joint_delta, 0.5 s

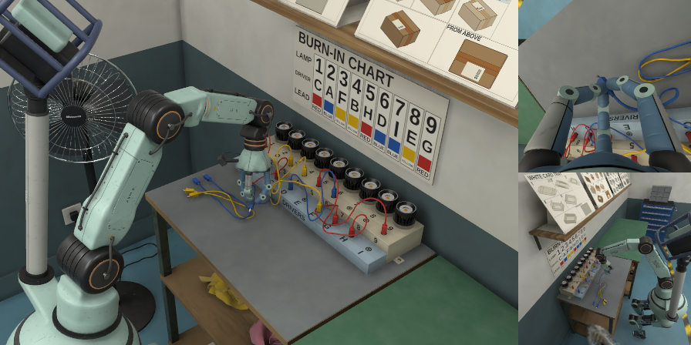R joints -9 18 86 -12 79 -23, 453 20 111, -23 -22 -95, 78 54 -31, 4, tips 0 -4 143, 12 4 145, -12 4 145. Torso joints 119. Base. Camera -354 -1086 1161, 49 65 -57, 80 -60 0

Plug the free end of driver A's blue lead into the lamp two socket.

R477516402577392536502t500510494i475491484m525491483 B500500500
